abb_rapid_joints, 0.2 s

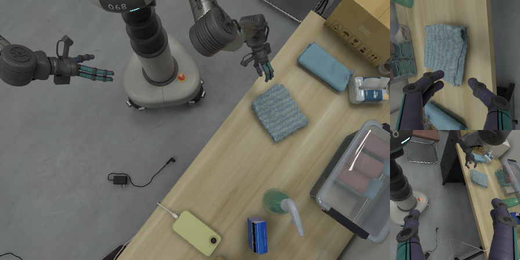R joints 144 40 44 105 -5 -58 -22, 294 -60 1084, -15 73 -66, 72 54 43, 83, tips 0 -50 96, 8 49 97, -8 49 97. L joints 101 2 -44 126 -26 72 52, 285 385 825, 65 25 -72, -63 -36 -69, 29, tips 0 22 96, 8 -19 97, -8 -19 97. Torso joints 300. Camera 578 147 1755, -16 0 -99, 12 99 -2
T_ROB_R: MoveAbsJ [144.4,40.1,44.4,105.1,-5.0,-57.8,-21.9], vmax, fine, tool0;
T_ROB_R: g_MoveTo 83.2;
T_ROB_R: Set_thumb [0.0,-49.8,96.1];
T_ROB_R: Set_index [7.6,49.0,96.9];
T_ROB_R: Set_middle [-7.6,49.0,96.9];
T_ROB_L: MoveAbsJ [100.7,2.2,-43.9,125.7,-25.7,71.6,51.9], vmax, fine, tool0;
T_ROB_L: g_MoveTo 29.0;
T_ROB_L: Set_thumb [0.0,21.8,96.5];
T_ROB_L: Set_index [7.6,-18.5,97.1];
T_ROB_L: Set_middle [-7.6,-18.5,97.1];
Set_torso [300.4];

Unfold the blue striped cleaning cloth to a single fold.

T_ROB_L: MoveAbsJ [95.8,1.2,-41.7,122.1,-19.3,70.6,48.2], vmax, fine, tool0;
T_ROB_L: g_MoveTo 27.1;
T_ROB_L: Set_thumb [0.0,18.8,96.5];
T_ROB_L: Set_index [7.6,-17.9,97.1];
T_ROB_L: Set_middle [-7.6,-17.9,97.1];
